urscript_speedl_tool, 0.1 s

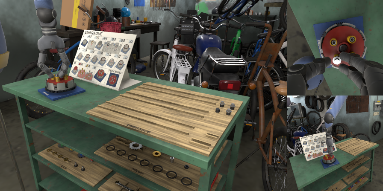R -413 295 1019, 0 100 1, 85 0 52, 18, tips 0 -21 176, 15 20 178, -15 20 178. Base. Camera 403, 0 37 93, 100 0 0

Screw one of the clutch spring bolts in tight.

speedl(in_tool([-0.001, 0.004, 0.001, 0.00, 0.00, 0.00]), a=5)
rq_move(237)
set_thumb([0.000, 0.036, -0.007])
set_index([0.000, -0.040, 0.000])
set_middle([0.000, -0.040, 0.000])
set_base([0.000, 0.000, 0.00])
